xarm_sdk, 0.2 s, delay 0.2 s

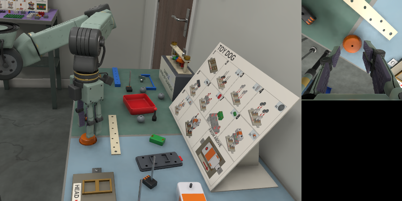R 433 -294 55, 1 0 -100, 36 -93 0, 49. Base. Camera 276 -950 497, 42 78 -46, 90 -43 10
arm.set_servo_cartesian([432.8, -294.1, 54.7, -180.0, -0.4, 20.8])
arm.set_gripper_position(350)
base.move(0.0, 0.0, 0.0)

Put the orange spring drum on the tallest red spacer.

arm.set_servo_cartesian([434.6, -295.1, 45.4, -179.7, 0.0, 20.8])
base.move(0.1, -0.3, 0.0)
